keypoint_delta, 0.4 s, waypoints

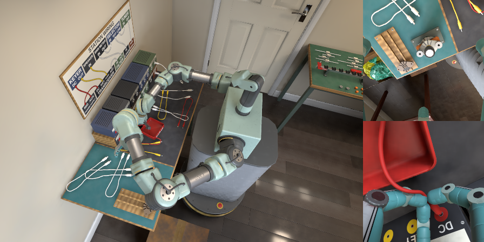R -226 1165 748, -29 95 9, -94 -27 -21, 2, tips 0 -4 133, 11 7 133, -9 5 131. L -162 881 426, 0 100 0, 23 0 97, 142, tips 0 82 147, 71 -41 147, -71 -41 147. Base. Camera 1190, 4 83 56, 100 -5 0

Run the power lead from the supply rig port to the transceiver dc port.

R493504504495499500504501502t500504497i494496496m503498498 L500500500 B500500500
